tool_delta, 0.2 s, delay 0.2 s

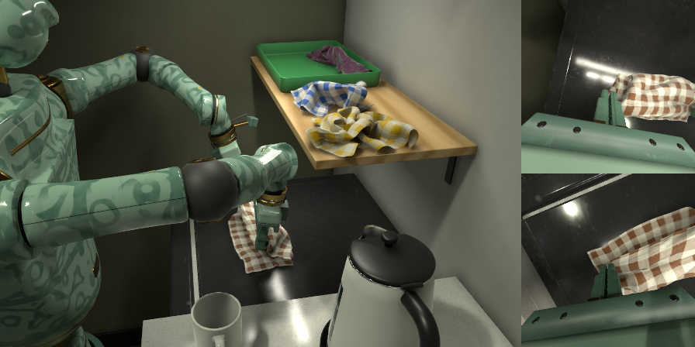R -9 620 793, -17 99 0, -7 -1 100, 2. L -56 576 1016, 32 94 6, 22 -1 -98, 2. Base. Camera 679, -1 48 87, 100 1 0

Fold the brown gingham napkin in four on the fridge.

R519495520501522501499 L470499527501489501499 B500500500
